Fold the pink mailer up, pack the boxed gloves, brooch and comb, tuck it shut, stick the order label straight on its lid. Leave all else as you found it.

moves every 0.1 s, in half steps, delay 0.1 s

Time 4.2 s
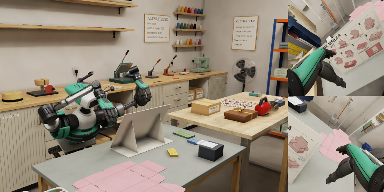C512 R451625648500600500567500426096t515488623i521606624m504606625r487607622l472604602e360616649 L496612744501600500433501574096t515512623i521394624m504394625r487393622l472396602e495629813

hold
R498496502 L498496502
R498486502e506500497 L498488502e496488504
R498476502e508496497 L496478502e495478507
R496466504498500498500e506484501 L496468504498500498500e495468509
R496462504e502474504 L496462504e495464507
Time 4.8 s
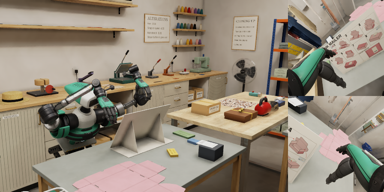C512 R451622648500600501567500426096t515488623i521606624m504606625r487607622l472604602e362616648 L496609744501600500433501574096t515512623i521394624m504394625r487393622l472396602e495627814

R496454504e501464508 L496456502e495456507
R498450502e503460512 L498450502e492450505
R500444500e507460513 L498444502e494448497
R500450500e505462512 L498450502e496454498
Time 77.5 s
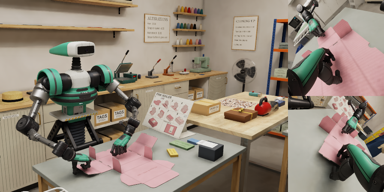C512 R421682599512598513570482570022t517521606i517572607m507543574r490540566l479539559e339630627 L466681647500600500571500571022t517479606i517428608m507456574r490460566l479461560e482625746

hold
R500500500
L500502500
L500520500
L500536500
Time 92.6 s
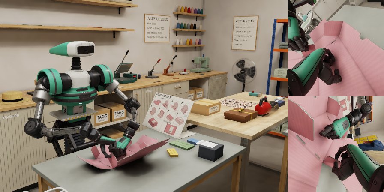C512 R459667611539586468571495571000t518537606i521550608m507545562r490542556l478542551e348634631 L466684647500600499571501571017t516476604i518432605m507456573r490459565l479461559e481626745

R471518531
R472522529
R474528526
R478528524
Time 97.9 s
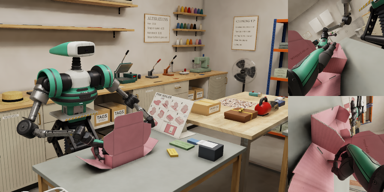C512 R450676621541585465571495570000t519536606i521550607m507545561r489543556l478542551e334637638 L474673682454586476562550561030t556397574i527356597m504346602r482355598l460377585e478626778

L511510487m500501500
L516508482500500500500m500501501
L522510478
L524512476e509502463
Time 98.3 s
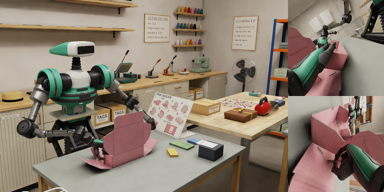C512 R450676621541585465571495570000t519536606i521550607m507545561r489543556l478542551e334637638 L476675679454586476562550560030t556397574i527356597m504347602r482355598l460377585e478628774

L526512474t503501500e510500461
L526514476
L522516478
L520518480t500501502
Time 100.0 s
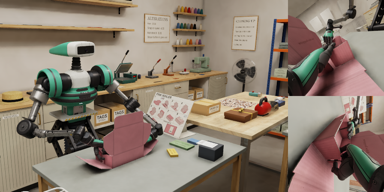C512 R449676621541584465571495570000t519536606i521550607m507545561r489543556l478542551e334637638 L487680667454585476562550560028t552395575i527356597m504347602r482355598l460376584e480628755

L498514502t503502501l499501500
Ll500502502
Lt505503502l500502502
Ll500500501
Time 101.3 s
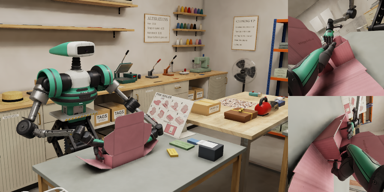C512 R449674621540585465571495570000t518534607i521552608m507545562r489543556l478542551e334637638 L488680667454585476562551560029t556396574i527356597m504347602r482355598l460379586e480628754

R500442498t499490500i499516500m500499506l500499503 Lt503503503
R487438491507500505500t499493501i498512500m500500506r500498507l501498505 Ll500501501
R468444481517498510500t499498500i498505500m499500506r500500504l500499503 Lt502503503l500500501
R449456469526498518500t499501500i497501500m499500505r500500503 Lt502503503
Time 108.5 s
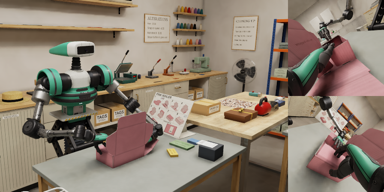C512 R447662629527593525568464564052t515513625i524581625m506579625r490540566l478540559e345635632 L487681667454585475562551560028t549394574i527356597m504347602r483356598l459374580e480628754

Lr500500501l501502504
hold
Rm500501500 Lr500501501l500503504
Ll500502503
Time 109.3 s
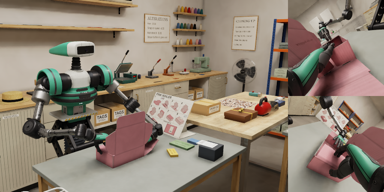C512 R447662629525594524568465564053t515513625i524580625m506582626r490540566l478540559e346635632 L487680667455586475562551560028t549394574i527356597m504347602r483355598l460376584e480628755

L497520506l500502502
L495520507507500505500
Ll499500500
Ll499500499
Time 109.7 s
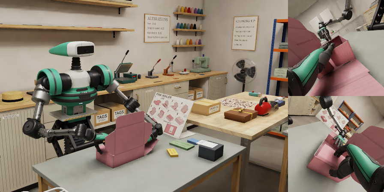C512 R447662629525594524568465564052t515513625i524580625m506581626r490540566l478540559e346635632 L487680667455586475562550560028t550395574i527356597m504347602r483355597l461379588e480628755

Rm500498499 Ll499500499
Ll499500499
Ll499500498
Ll499499497
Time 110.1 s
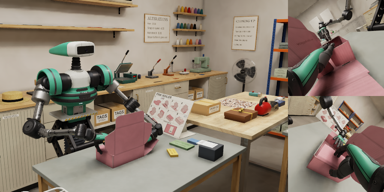C512 R447662629525594524568465564052t515513625i524580625m506581625r490540566l478540559e346635632 L487680668454585475562550560028t549395574i527356597m504347602r483355597l461379588e480628755

Ll499498496
L498520504l498497494
Rm500498501 L498518504l498497494
Ll498497493
Ll499497494
Ll499497493
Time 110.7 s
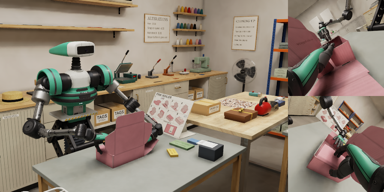C512 R447662629525594524568465564052t515513625i524580625m506581625r490540566l478540559e346635632 L487680668454585476562550560028t549394574i527356597m504347602r483355597l459375583e480628755

Ll500500498
Ll500501501
Lt501501502l500502503
R504504500t500503500i500497500m500495500 L494516505l500502503
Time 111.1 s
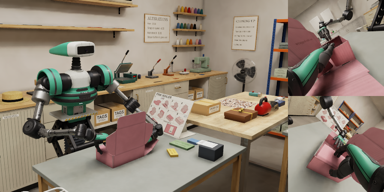C512 R447662629525594524568465564052t515513625i524580625m507581626r490540566l478540559e346635632 L487681668453585477561550561028t549394574i527356597m504347602r483355597l459373577e480628754

R506512503496498504500t500505500i500495500m500494500 Ll500502504
R509520505495498507500i500495500 L496518504t502502501
R506520503495498507500t500505500i500495500m500494500 Ll501502504
R502516498494498505500t500499500i500495500m500494500
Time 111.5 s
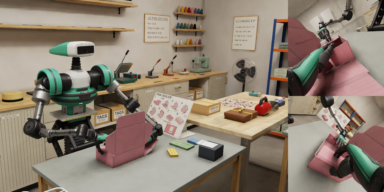C512 R448664630523595522568468566045t515517625i524576625m507577626r490540566l478540559e347635632 L487681668453585476562551560027t549394574i527356597m504347602r483355597l459374580e480628754

R498512496496500504500t500499500i500495500m500499499 Ll500502504
R495512494496500504500i500495500 Ll500502503
R495512494498500502500t501506499i500499500m500496499 Lt502501502l500503504
R497510494t501509499i500498499m500495499r500500498l501500499 Lt503501502l500502503
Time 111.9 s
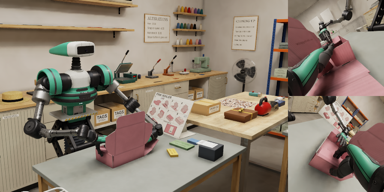C512 R448666629520596520569472567042t515516625i523571626m507575625r490540566l478540559e347635631 L487680667454585476562551560028t549395574i527356597m504347602r483355597l460375583e480628754

R497510494i500497499m500495499r500500497l501500498 Lt501501502
R495510494m500495499 Lt501501501l500502503
R495512492i500496499r500501498l500500498 Lt500501501l500502502
R495512492t500502500r500501498 Lt502502501l500503503
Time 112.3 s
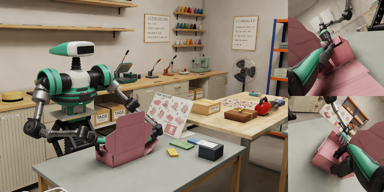C512 R447668629520596519569472567035t515522624i524572625m507573625r490540564l479540558e347635632 L487680668454585476562551560028t549394575i527356597m504347602r483355597l460376584e480628755

R497510492
R497510492t500501500 Lt502501501l499502502
R497512494i499497500
R497516494
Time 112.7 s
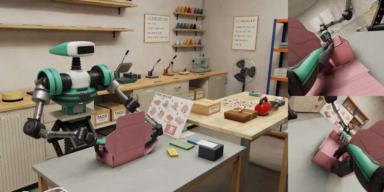C512 R446670628520596519569472567032t515524624i524571625m507572625r490541562l479540556e346635632 L487680668454585476562551560028t548394574i527356597m504347602r483355597l461378586e480628755

R500514496
Rt500504499i500494499m499495499r500500499l500500499
R502504498498500502500t500505499i500494499m499495499
Rt500506499i500494499m500495499r500501498l500501499
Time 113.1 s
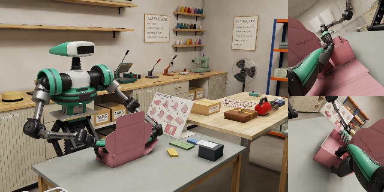C512 R446672627520596519569472567029t516526624i523570625m507570624r490541562l479540556e346635632 L487680668454585476562551560027t549394574i527356597m504347602r483355597l460378586e480628755

Rt500506499i500494499m500495499l500501499
R502500498t500506499i499494499m500494499l500501499 Lt502502502
Rt500506499i499493499m500494499r500500499l501500499
Rt501507498i499493499m500494499r500500498l501500499
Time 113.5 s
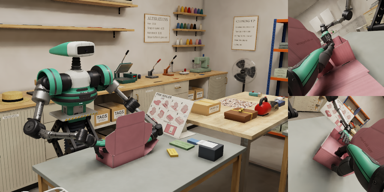C512 R446672628519596519569473567019t516532623i524566625m506566624r490542560l478541555e346635632 L487680668454585476562551560027t549394574i527356597m504347602r483355597l460378586e480628755

R502500498t501509497i500492498m500493498l500500498
Rt501511497i499492498m499493498r499501498 Lt502501502
Rt501512497i499492498m499493498
R502504498t501513496i499492498m499493498r500501499l500501499
R502512496t501514496i499491498m500492498r500501499
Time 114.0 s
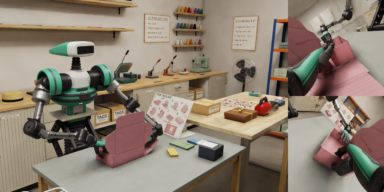C512 R446672628519596518569473567014t516533623i523562625m506563624r490542558l478541552e346635632 L487680668454585476562551560028t550394575i527356597m504347602r483355597l460378586e480628755

R502518498498500504500t501515495m500491497 Lt501502501
R502522498495500507500r500500499 Lt502502501
R502526498491500511500
R502528500489500515500 Lt505502501l500500501
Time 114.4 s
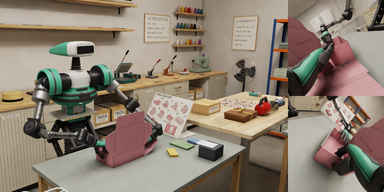C512 R446672627518597517569475568013t516534623i524562625m506562625r490543556l478542552e347635632 L487680668454585476562551560027t548394574i527356597m504347602r483355597l460378586e480628754

R502530500488500517500
R502532500486500519500
R502532500486500519500 Lt503502501l501503503
R500534500488500519500 Ll501503504
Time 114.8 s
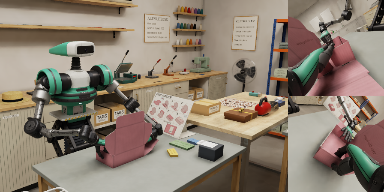C512 R446673628510599508571487569014t516534623i524563625m507562624r490543556l478542551e349633630 L487680668454585476562551560028t549394574i527356597m504347602r483355597l460376585e480628754

R500534498488500517500 Lt502501501l500502502
R500534496489500515500 Ll499500500
R498534496491500515500 Lt502501501l499500500
R498534496491502513500
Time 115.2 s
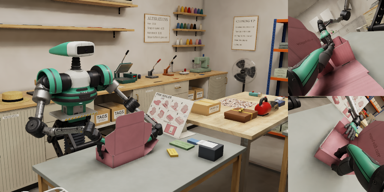C512 R447673628501600499571499570015t516533623i524562625m506562624r490543556l478542551e351632629 L487680668454585476562551560028t549394574i527356597m504347602r483355597l461379587e480628754

Ll499499499
R495532494
Ll499501500
Ll499501500
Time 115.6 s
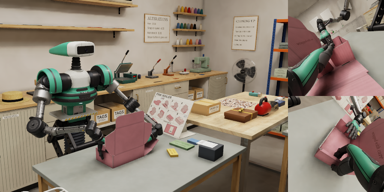C512 R447674628498600496572504569016t516531623i524562625m506562624r490543556l478542551e352632629 L487680668454585476562551560027t548394574i527356597m504347602r483355597l460376585e480628754

Rt501518494i499489497m499490497l500500499 Lt502501502
R493534493t502523491i498487495m499488495
R493536493502500504500t502524491i498486495m499487495
Lt502502501l499500498
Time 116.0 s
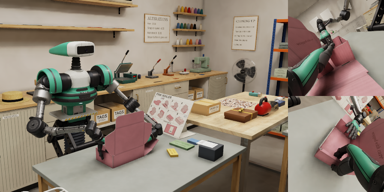C512 R447674628498600496572504569015t516531623i524562625m506562624r490543555l478542551e352632629 L487680668454585475562551560027t549394574i527356597m504347602r483355597l460378586e480628755

Ll500499497
Lt502502501l500499496
Lt502501502l499498496
Lt502501502l499497494
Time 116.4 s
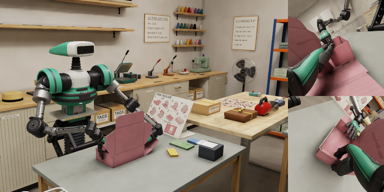C512 R447674628499600496572503570015t516531623i524561625m506562624r490543555l478542551e352632629 L487680668454585476562551560027t547394574i527356597m504347602r483355597l460377584e480628754

R493536493 Ll499497495
R493538493 Lt502502502l499500498
R493540493 L498520500
Lt504503502l500502502
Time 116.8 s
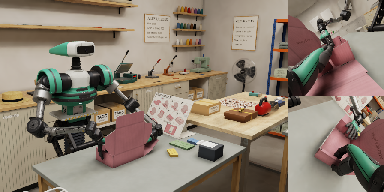C512 R447674628499600496572503570015t516531623i524561625m506562624r490543555l478542550e352632629 L487681668453585477561551561027t547393574i527356597m504347602r483355597l459374579e480628754

R493540493 Lt504503503l500502503
Ll500502503
L498522500l500502503
Ll500501503
Ll500501503
Ll500502503
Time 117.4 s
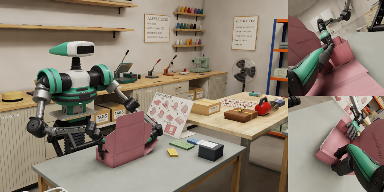C512 R447674628499600496572503570015t516531623i524561624m506562623r490543555l478542550e352632629 L487681668453585477561551561027t547394574i527356597m504347602r483355597l460376582e480628754

R493542493 Lt504502502l500502503
R493546493 Ll500502503
Ll500502503
Lt504503502l500502503
Lt505503502l500502503
Ll500501502
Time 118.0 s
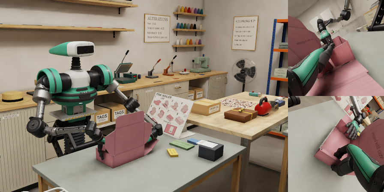C512 R447674628499600496572503570015t516531623i524561624m506561623r490543554l478542550e352632629 L487680668453585476562551560027t548394575i527356597m504347602r483355597l460378585e480628754

hold
Rt501520494i498491498m500491498r500500501 Ll500502502
Rt501516495i498492498m500493498 L498522502l500504504
R493548493t501514496i499494499m500494499 Ll500503503
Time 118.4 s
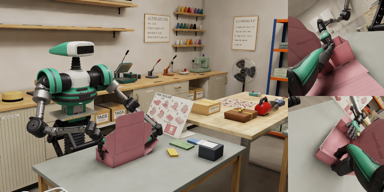C512 R447674628499600496572503570016t516530624i524561624m506561623r490543554l478542550e352632629 L487680668454585476562551560028t549395575i527356597m504347602r483355597l460377586e480628754

R491546493501500508500t500512497m500495499 Ll499500500
R491546493t500512497i499495499
R491544493501502508500t500511497m499496499 L498522502
R491544493 Lt504502501l499500500
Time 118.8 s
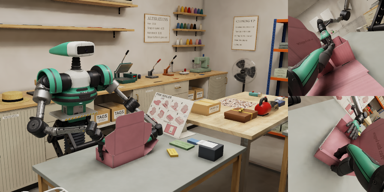C512 R447675628499600495571505570017t516528624i524561625m507561624r490543552l477542550e353632629 L487680668454585476562551560028t549395575i527356597m504347602r483355597l460378586e480628754

R491544493503500508500i500496499 Ll500500499
R491544493503500508500t500511498 Ll500500499
R491542493503502508500m500497500
Ll499500500
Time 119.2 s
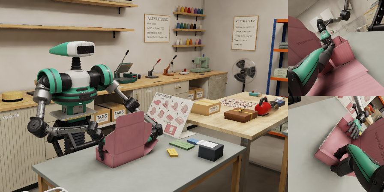C512 R448675628497600492571507570018t516528624i524561625m506561624r490543552l477542550e353632629 L487680668453585476562551560027t549394574i527356597m504347602r483355597l461377585e480628754

Rt500511497 Ll499499500
R489540491
Lt504502501l499502502
Rt500512497 Ll499503503
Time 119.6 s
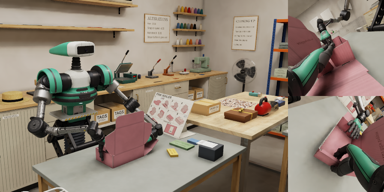C512 R448676628497600492571508570019t516527624i524561625m506561624r490543552l477542550e354632629 L487680668453585476562551560028t550395574i527356597m504347602r483355597l460375582e480628754

R489534491508502503500t501520494i498492497m500493497r500500505l501500501
R489524491510500501500t502529490i498488496m500489495 Lt503502501l499501502
R489516491512500499500
R489510491514502497500m499489495 Ll500502502
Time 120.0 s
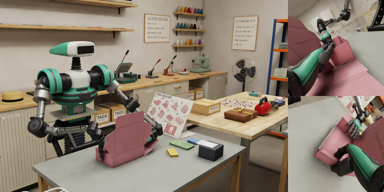C512 R448675628497600493571507570018t516528624i523560625m506561624r490543552l478542551e353632629 L487680668453585476562551560027t549394574i527356597m504347602r483355597l460376584e480628754

R491506493514502497500t502529489i498488495r499500503 Lt503501502l500502502
R491506493514502495500 Lt502501502
R493504493512504495500 Lt501501502l499501501
R495504492510504497500 Lt501502502
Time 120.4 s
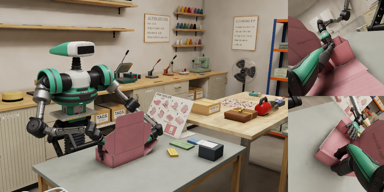C512 R447674628501600498571501571016t515527625i523559624m505558624r490543554l478542551e352633629 L487680668454585476562551560027t551394574i527356597m504347602r483355597l460377585e480628755

Lt503502502
R497506494508502499500t504531488i498491497m500492497 L496520502
hold
Lt501502502
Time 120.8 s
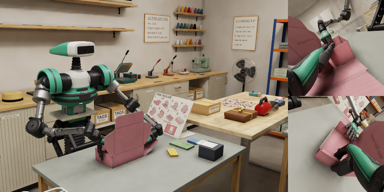C512 R447674628503600500571498571016t515527625i523558624m505558623r490544555l478542551e351633629 L487680668454585476562551560028t551394574i527356597m504347602r483355597l460377585e480628755

Rt503528490i499492497m500493496 Lt502502502
Rt501513497i500496499m500497499 Lt501502502
R497506494508504497500t500499500i500501500m500501500r500500501 Lt501501502
R495502492512502495500t500499500r500500501
R495500492515502491500t500499500i500502500m500502500r500499500 Ll500501502
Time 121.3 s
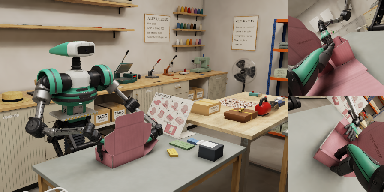C512 R447674628505600502571495570019t515525625i523559624m506559624r490544556l478542551e350633629 L487680668454585476562551560027t550394574i527356597m504347602r483355597l460377585e480628754

R495498492517502488500t500499500i500502500m500502500r500500499 Lt503503502
R497496494515502489500t500497499i500503499m500503499 Ll500502502
R500498496511502491500i500507500m500507500r500498504l501498502 L496520504t504503501l500504504
R502500498509500493500t500499499i500508500m500508500r500497506l501497503 Ll500505505
